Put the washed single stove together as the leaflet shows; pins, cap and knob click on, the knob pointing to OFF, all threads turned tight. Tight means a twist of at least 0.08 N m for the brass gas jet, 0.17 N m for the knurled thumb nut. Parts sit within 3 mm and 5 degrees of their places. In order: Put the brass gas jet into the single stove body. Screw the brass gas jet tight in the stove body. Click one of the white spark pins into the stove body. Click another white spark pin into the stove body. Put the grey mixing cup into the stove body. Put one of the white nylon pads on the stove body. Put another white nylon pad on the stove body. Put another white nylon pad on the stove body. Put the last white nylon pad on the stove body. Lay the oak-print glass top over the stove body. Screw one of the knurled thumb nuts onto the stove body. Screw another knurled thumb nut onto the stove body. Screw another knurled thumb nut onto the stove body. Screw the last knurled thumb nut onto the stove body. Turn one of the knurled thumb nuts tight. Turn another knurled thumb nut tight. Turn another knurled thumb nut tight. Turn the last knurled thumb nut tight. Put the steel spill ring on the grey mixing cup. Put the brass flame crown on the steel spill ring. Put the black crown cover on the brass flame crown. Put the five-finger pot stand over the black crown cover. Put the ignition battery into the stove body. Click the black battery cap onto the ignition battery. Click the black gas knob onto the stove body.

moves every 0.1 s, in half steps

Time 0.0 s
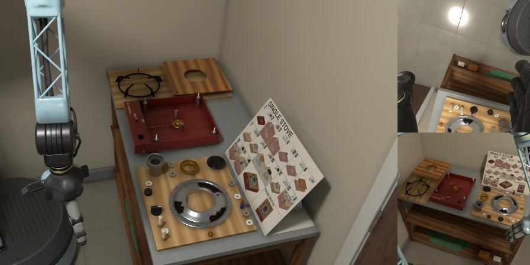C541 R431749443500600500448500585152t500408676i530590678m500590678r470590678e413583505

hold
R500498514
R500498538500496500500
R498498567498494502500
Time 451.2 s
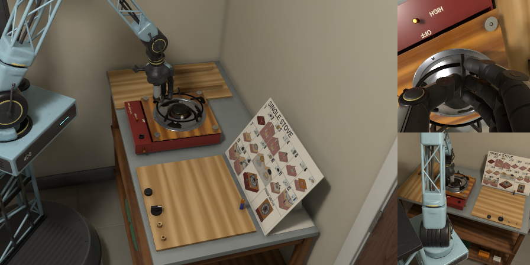C541 R483776618512599511518487598000t500487675i530508676m500509677r470509678e411620570

hold
R498496500499500496500
hold
hold
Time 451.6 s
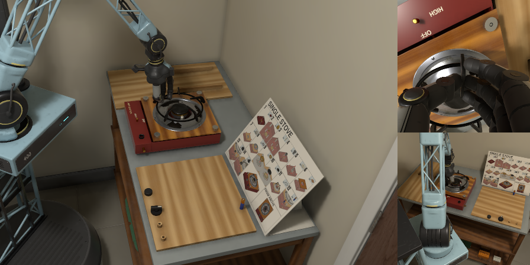C541 R483776619513599510518487598000t500487675i530508676m500509677r470509678e410620571

R500514500500498498500m500480490r500480489
R500532500500496498500
R500538500
R500528500
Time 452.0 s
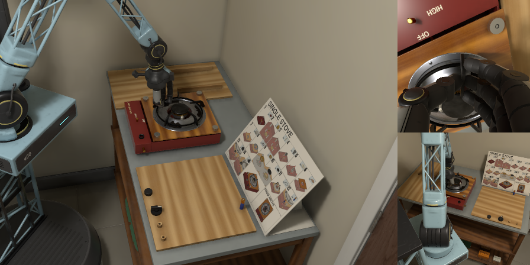C541 R483783619512599511516487598000t500487675i530508676m500509677r470509678e414622572

R500512498
R500502498
hold
Rt500532481i500486495r500479489
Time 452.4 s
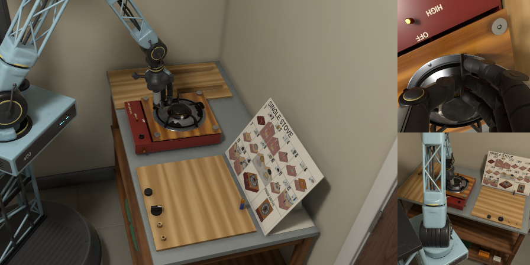C541 R483784619512599511516487598000t500487675i530508676m500509677r470509678e415623573

R500500500500500500500t500525487i500490496m500485493r500484492
Rt500509497i500496499m500495498r500495498
Rt500499500i500500499m500501500r500501500
Ri500501500
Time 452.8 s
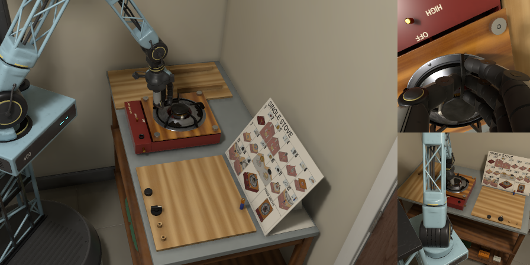C541 R483784619512599511516487598002t500485676i530510677m500510678r470510678e416623573

Rr500501500
Rt500500499i500501500m500501500
Rt500498500i500503500m500503500r500503500
Rt500496499i500504499m500504499r500504499
Ri500503500
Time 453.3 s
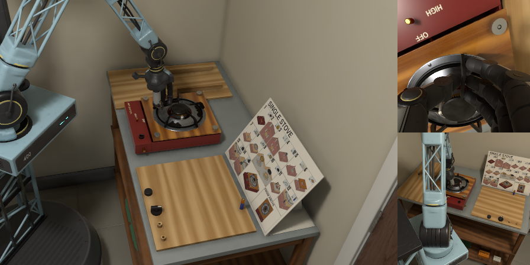C541 R483784619512599511516487598007t500483675i530513677m500513678r470513678e416623573

Rt500498500i500503501m500504500r500504500
R500496500i500503502m500503501
R500476500t500500501r500503501
R500452500t500500501
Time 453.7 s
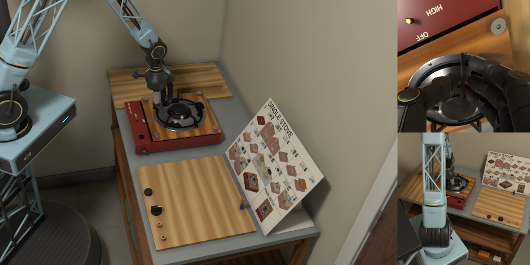C541 R483782619513599511516487598013t500481675i530516678m500516678r470516678e414622572

R498442498i500501500m500501500
R500446500i500501500
R500468500i500501500
hold
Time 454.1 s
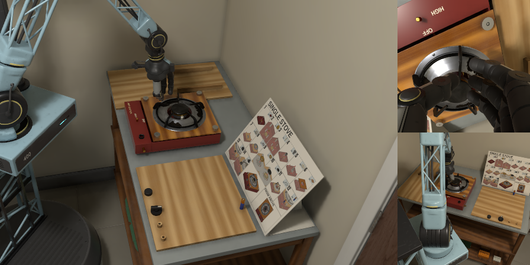C541 R483771619513599511516487598014t500481676i530517678m500517678r470517678e408618568

R500500500
hold
Rt500499500i500501500r500501500
Rt500489504i500516504m500511504r500516504
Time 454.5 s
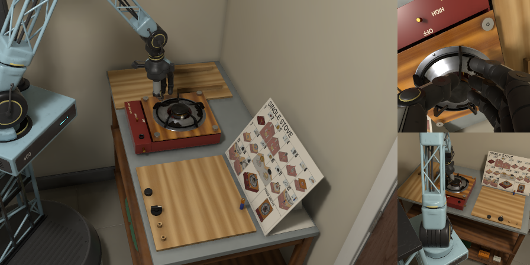C541 R483771619512599511516487598014t500480676i530518678m500518678r470518678e408618568

Rt500466508i500549506m500534507r500553505
Rt500447505i500580494m500557504r500583492
Rt500441497i500578483m500560496r500584477
Rt500457494i500552480m500541493r500556476
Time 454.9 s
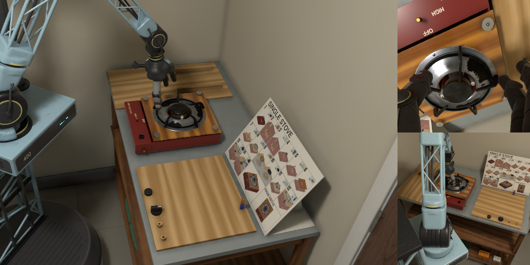C541 R483771619512599511516487598128t500427682i530601674m500578682r470606670e408618568

hold
Rt500487495i500515489r500512491
Rt500493497i500512490m500503499
R502500498t500497498m500499499
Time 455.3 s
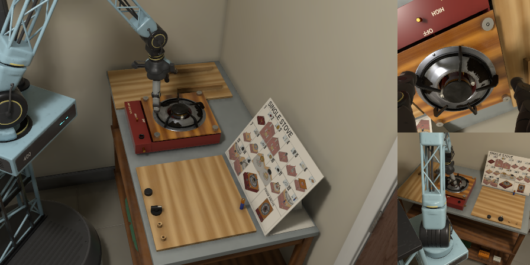C541 R483771619512599511516487598152t500409677i530622659m500590678r470624658e408618568

R505500491500498500500t500502499m500495500
R510502484500496500500t500507500m500492500
R515502479500494502500t500509500m500491500
R518502475500494502500t500510500m500490500
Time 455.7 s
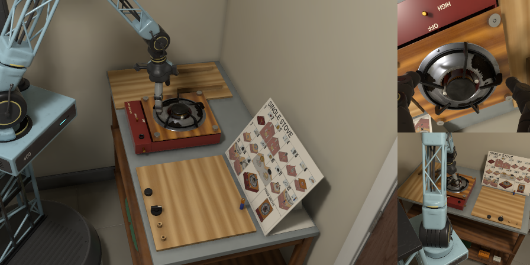C541 R485772615511599511513487598139t500417677i530624657m500580679r470625657e410618566

R523504466498492500500t500509499m500490499
R526504461498490500500t500507499m500490499e516504487
R530504459498490502500t500506500m500490500e520506485
R531504455498490502500t500506500m500489500e523506478
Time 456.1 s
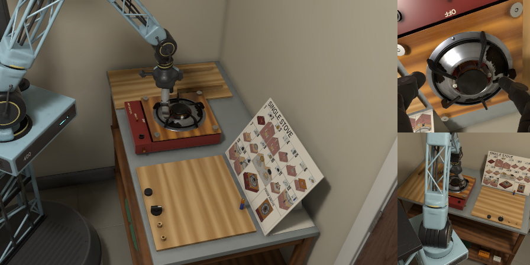C541 R491773607510599511506489599118t500426676i530624657m500567678r470625657e414619563

R533504452500490500500t500507500m500489500e523506476
R533504452500488500500t500508499m500488500
R533504452498488502500t500508499m500489500
R533506452498490502500t500508499m500489500
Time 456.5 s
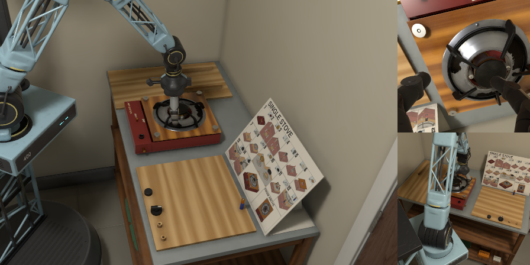C541 R499774596508599511497489599095t500435676i530624657m500553678r470625657e420621557

R531506455498490500500t500509500m500489495
R531504455498490500500t500509500m500488489
R533504454498488500500t500510500m500489485
R533506452498488500500t500510500m500490487
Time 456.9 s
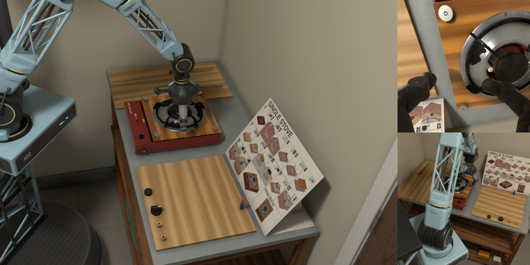C541 R506775587506599510488490599069t500445676i530624657m500537665r470625657e425623552

R531506453498490500500t500510498m500490493
R531504455498490500500t500510493m500490497
R533504454498488500500t500511488m500494499
R533504452498488500500t500511484m500494499
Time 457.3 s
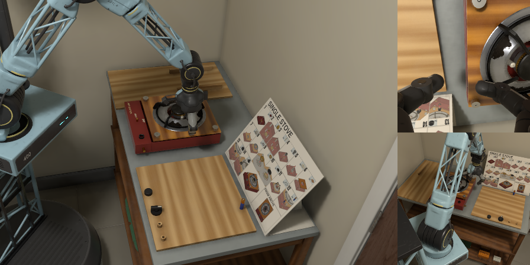C541 R513776576505599509480492598045t500459667i530624657m500527660r470625657e430625547

R531504453498490502500t500510488m500496500
R533504454498490500500t500509493
R533506454498490500500t500507498
R531506455498490500500t500506500e520514485
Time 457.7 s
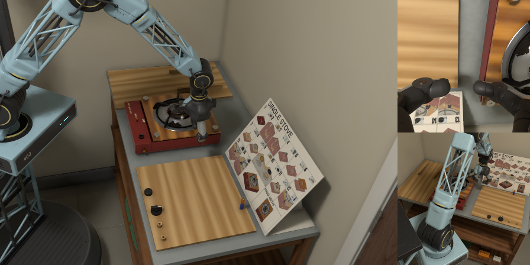C541 R520777566503600509472493596031t500469657i530624657m500524660r470625657e435628541

R531504453498488500500t500505501
R533504452498488500500m500498499
R533506452498490500500t500505499i500497503m500493497r500498502
R533504454498490500500t500502500i500501500m500501500r500500499
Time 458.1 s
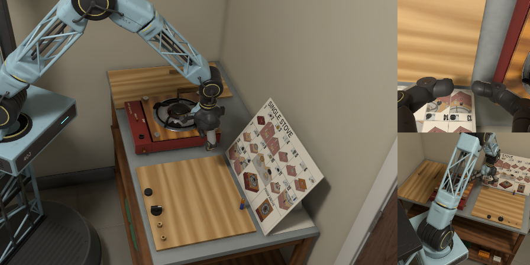C541 R527778556502600508464494593023t500474657i530623658m500520659r470624658e440632537

R531504455498488500500m500502501
R531506453498488500500i500501499
R531506455498490500500r500503497
R533506454496490501500r500503497
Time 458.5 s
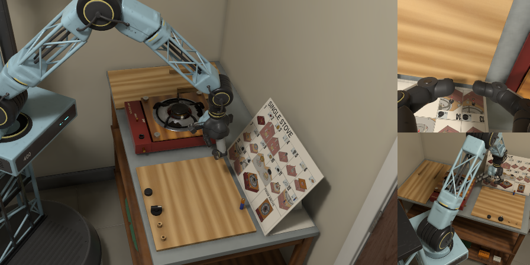C541 R534779546500600506456495590025t500475658i530624657m500523660r470620661e445636531

R533504454496488499500r500503497
R531504455498488498500
R531504455498490500500r500503497
R531506453498490500500r500506494e520522483
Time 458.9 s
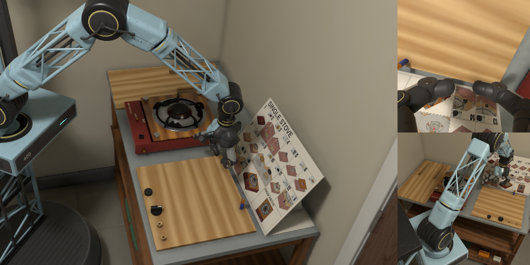C541 R541780536500600504448496586025t500475658i530624657m500523660r470618663e449641526

R533506454498488500500e518522485
R533504454498488498500
R531504453498490498500
R531504455498490500500
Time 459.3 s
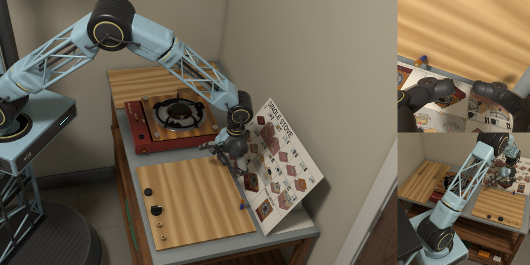C541 R549781526500600503441497581025t500475658i530624657m500523660r470619662e453646522

R531506455498488500500
R533506454498488498500
R531506455498490498500
R531508455498490498500
